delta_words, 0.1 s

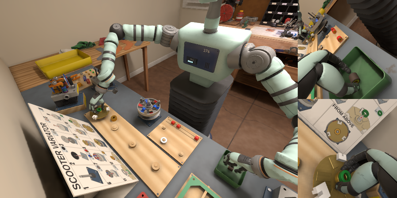R -307 544 537, -1 100 -1, -76 -2 -66, 23, tips 12 20 104, 20 55 105, 5 56 105. L 307 564 221, 0 100 0, 71 0 -70, 15, tips 13 -20 104, 13 -59 105, 5 -37 62. Base. Camera 580, -2 66 75, 100 4 0

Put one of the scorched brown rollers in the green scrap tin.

R up 1 close 15t501514497i499492498m500493498 L right 1 up 6 open 1t500500500i500500500m500500500 B500500500
